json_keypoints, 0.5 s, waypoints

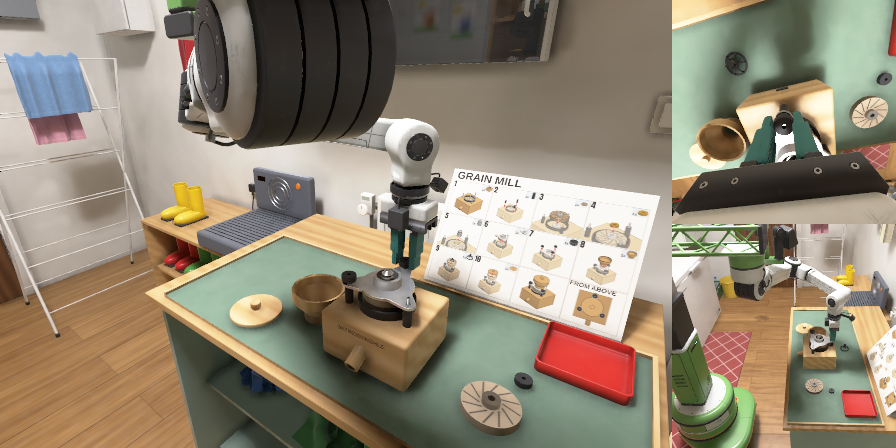R 737 95 172, 0 0 -100, -5 -100 0, 26. Camera 149 -194 516, 73 57 -38, 61 -79 -3
{"arm": {"points": [736.6, 95.1, 291.9, 738.0, 118.4, 171.9, 735.7, 72.0, 171.9]}}

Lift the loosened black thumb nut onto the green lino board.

{"arm": {"points": [737.7, 94.9, 292.2, 733.6, 112.5, 172.2, 741.7, 77.7, 172.2]}}
